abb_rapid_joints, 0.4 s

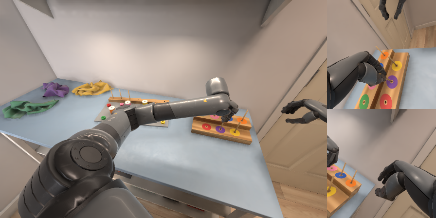R joints 52 35 -28 78 74 -48 -8, 758 -81 180, 23 44 -87, 71 53 46, 23, tips 17 27 123, 25 66 125, 6 66 125, -14 67 121. L joints 45 47 -41 106 44 -73 38, 644 123 111, 2 -3 -100, -95 30 -2, 0, tips 16 -41 124, 24 -53 125, 6 -55 124, -13 -40 64. Torso joints 582. Base. Head 41 40. Camera 114 56 547, 58 50 -64, 66 -75 0
T_ROB_R: MoveAbsJ [52.3,35.4,-27.6,78.1,73.9,-47.5,-7.9], vmax, fine, tool0;
T_ROB_R: g_MoveTo 22.5;
T_ROB_R: Set_thumb [16.9,27.0,123.3];
T_ROB_R: Set_index [25.3,66.2,124.6];
T_ROB_R: Set_middle [5.6,65.8,124.7];
T_ROB_R: Set_ring [-14.4,67.0,121.2];
T_ROB_L: MoveAbsJ [45.3,46.8,-40.6,105.6,44.5,-72.6,37.7], vmax, fine, tool0;
T_ROB_L: g_MoveTo 0.0;
T_ROB_L: Set_thumb [16.5,-40.7,123.5];
T_ROB_L: Set_index [24.0,-52.8,124.7];
T_ROB_L: Set_middle [5.6,-54.8,124.4];
T_ROB_L: Set_ring [-13.2,-40.4,64.4];
Set_torso [582.2];
Set_base [0.0,0.0,0.0];
Set_head [41.0,39.9];

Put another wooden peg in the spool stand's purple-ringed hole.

T_ROB_R: g_MoveTo 22.7;
T_ROB_R: Set_thumb [17.0,26.9,123.3];
T_ROB_R: Set_index [25.3,65.9,124.7];
T_ROB_R: Set_middle [5.6,66.0,124.7];
T_ROB_R: Set_ring [-14.9,66.8,121.2];
T_ROB_L: MoveAbsJ [44.1,46.5,-41.0,105.4,43.3,-71.1,37.9], vmax, fine, tool0;
T_ROB_L: Set_thumb [16.6,-41.8,123.9];
T_ROB_L: Set_index [23.4,-51.4,125.1];
T_ROB_L: Set_middle [5.6,-54.0,124.0];
T_ROB_L: Set_ring [-13.1,-40.4,64.3];
Set_head [40.9,39.9];
